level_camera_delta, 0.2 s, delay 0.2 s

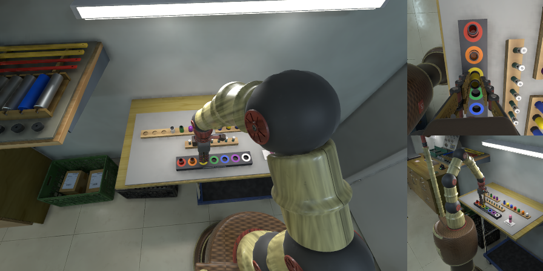R 1 774 390, 1 100 0, -9 0 100, 22. Camera 860, 0 83 55, 100 0 0

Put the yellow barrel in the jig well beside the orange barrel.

R499503499500500500478
